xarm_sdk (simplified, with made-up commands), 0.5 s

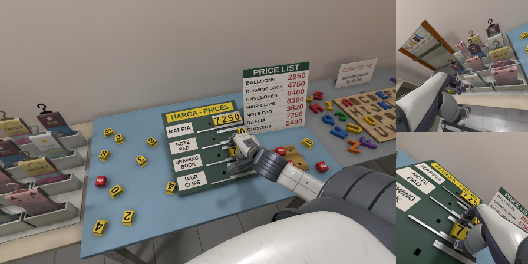R 420 -385 76, 33 -9 -94, 91 -24 34, 36, tips 15 21 124, 24 72 125, 6 71 125, -10 43 56, -22 42 51. L 470 390 264, 0 1 -100, -97 -25 0, 37, tips 15 -20 124, 24 -73 125, 6 -73 125, -10 -41 66, -21 -39 59. Base. Head -31 49. Camera 117 -39 695, 56 -33 -76, -51 -86 0
right.set_servo_cartesian([420.3, -385.3, 75.9, 159.9, -0.1, 75.2])
right.set_gripper_position(315)
right.move_thumb(15.3, 20.9, 124.2)
right.move_index(23.9, 71.5, 125.2)
right.move_middle(6.1, 71.5, 124.7)
right.move_ring(-10.0, 43.1, 56.0)
right.move_little(-21.5, 41.7, 51.0)
left.set_servo_cartesian([469.7, 390.2, 263.9, -179.9, 0.3, -75.3])
left.set_gripper_position(330)
left.move_thumb(14.7, -20.4, 124.2)
left.move_index(23.7, -72.7, 125.0)
left.move_middle(6.2, -72.8, 125.2)
left.move_ring(-9.9, -40.5, 65.9)
left.move_little(-21.1, -39.3, 59.1)
base.move(0.0, 0.0, 0.0)
head.move(-30.6, 49.4)

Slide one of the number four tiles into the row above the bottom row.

right.set_servo_cartesian([414.1, -341.3, 95.1, 160.6, 1.8, 80.2])
right.set_gripper_position(395)
right.move_thumb(15.3, 16.9, 124.2)
right.move_index(23.9, 76.5, 125.2)
right.move_middle(6.1, 76.5, 124.7)
right.move_ring(-9.9, 41.0, 63.5)
right.move_little(-21.4, 38.9, 55.4)
left.set_servo_cartesian([469.7, 390.0, 264.1, -179.9, 0.3, -75.3])
left.set_gripper_position(332)
left.move_thumb(14.9, -20.9, 124.2)
left.move_index(23.7, -72.4, 125.0)
left.move_middle(6.2, -72.5, 125.2)
left.move_ring(-10.0, -40.4, 65.1)
left.move_little(-21.2, -39.4, 58.4)
base.move(0.0, -0.1, 0.0)
head.move(-30.5, 49.4)
